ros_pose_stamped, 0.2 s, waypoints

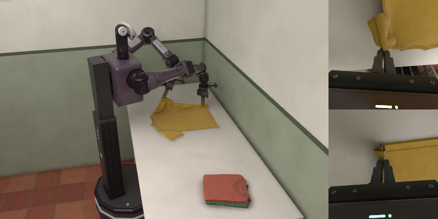R 610 -69 38, 0 0 -100, -34 -94 0, 4. L 351 41 118, -38 9 -92, -41 -91 8, 4. Base. Camera -507 -1662 1087, 39 78 -49, 89 -46 -2
right_pose: {position: {x: 0.6102, y: -0.0692, z: 0.0383}, orientation: {x: -0.985, y: 0.171, z: 0.001, w: 0.001}}
right_gripper: {position: 0.0038}
left_pose: {position: {x: 0.3514, y: 0.0411, z: 0.1176}, orientation: {x: -0.955, y: 0.216, z: 0.201, w: 0.002}}
left_gripper: {position: 0.0037}
base: {forward: 0.0000, left: 0.0000, turn_left: 0.000}

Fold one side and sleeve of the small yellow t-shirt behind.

right_pose: {position: {x: 0.6055, y: -0.0775, z: 0.0385}, orientation: {x: -0.985, y: 0.171, z: 0.001, w: 0.001}}
right_gripper: {position: 0.0000}
left_pose: {position: {x: 0.3384, y: 0.0171, z: 0.1163}, orientation: {x: -0.962, y: 0.176, z: 0.204, w: 0.033}}
left_gripper: {position: 0.0053}
base: {forward: 0.0000, left: 0.0000, turn_left: 0.001}
